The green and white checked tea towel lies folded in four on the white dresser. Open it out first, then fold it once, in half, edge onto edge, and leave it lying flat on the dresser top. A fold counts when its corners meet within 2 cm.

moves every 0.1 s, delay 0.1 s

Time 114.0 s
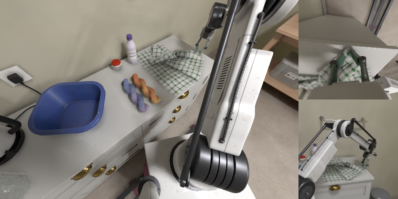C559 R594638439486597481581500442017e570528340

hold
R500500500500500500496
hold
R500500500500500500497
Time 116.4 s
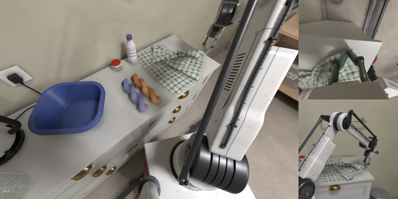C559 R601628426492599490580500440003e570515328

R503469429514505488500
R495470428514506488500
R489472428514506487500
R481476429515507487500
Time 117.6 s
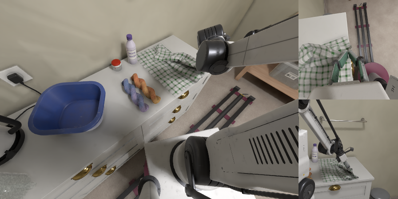C559 R575614368541585534565499424003e545485253

R437529472511504488500
R438532476509504490500
R441533479508504490500
R451528483506503492500
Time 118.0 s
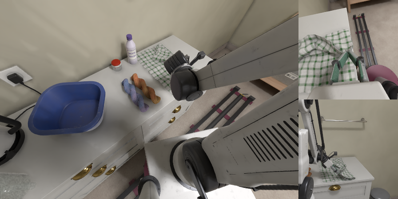C559 R556622359554573542562500421002e544485261

R462523488504503494500
R476515492502502497500
hold
hold
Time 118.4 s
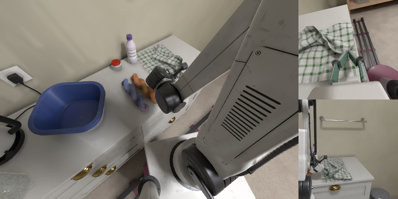C559 R544629355559567545560500420002e533488279

hold
hold
hold
hold
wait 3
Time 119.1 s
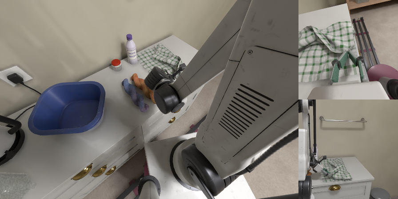C559 R543630355560567544560500420002e531488281

R497501498
R494501495
R491501493499500501500
R491501493499500501522
hold
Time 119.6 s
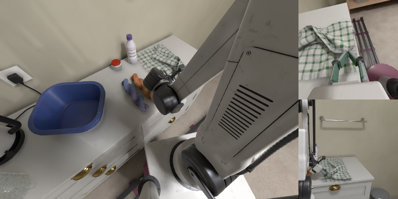C559 R542630353559567544560500420004e531489281

R497501498
hold
R500500500500500501525
R500498500
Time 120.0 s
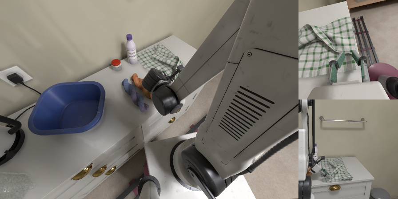C559 R540630352559568544560500420027e531488280

R500495499500500500522
R498486498
R496476499499500501500
R493468507496500506500
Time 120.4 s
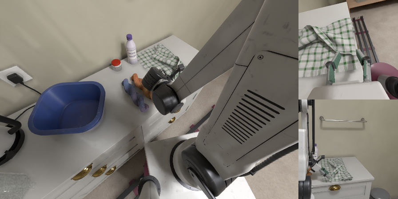C559 R540628352559568544560500420053e532488277

R491464516492500511500
R489463529487500518497
R488465541482500524500
R488470554482500525497
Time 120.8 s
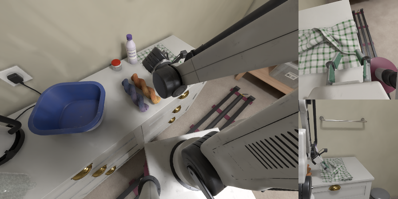C559 R537617358550579536559499419050e543485260

R489479565485500522500
R489489574489501518497
R491498578491501515500
R492503580492502514497
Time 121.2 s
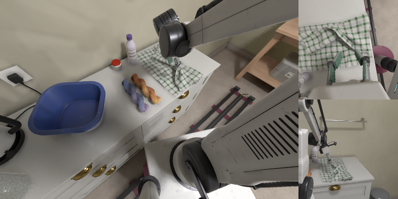C559 R533611378529593521559499419045e543485263

R492506580492501513500
R492507580492501513497
R492507580492501512500
R493507579492502512500
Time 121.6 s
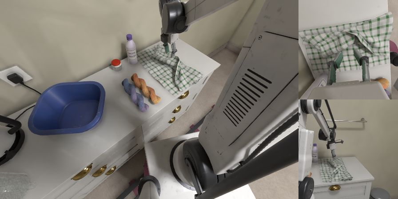C559 R531612403516598511557500418039e540489286

R492507576492502512500
R493507566494502511497
R495505553495501508500
R497503536497501506500
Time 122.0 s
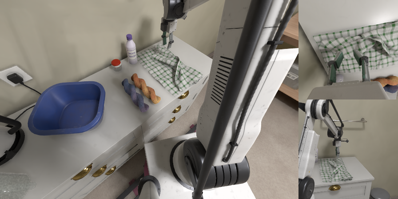C559 R529615426504600502555500417035e539499309

R498502520
hold
hold
hold
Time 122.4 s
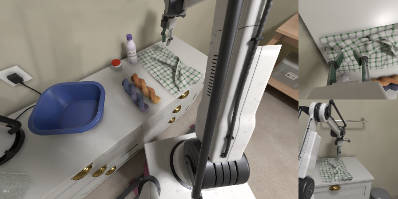C559 R528615433500600500555500416035e539504318

hold
R495508500498493502500
R490517500496486504497
R484528500493478506500
R482534500492474508500
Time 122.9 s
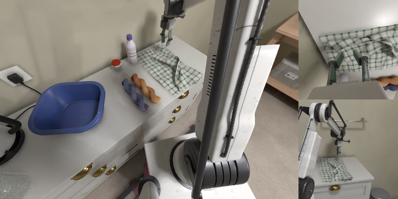C559 R527617433498600498559500420033e539505319

R482535499492474508500
R485533499493477508500
R489529499495484505500
R493526500
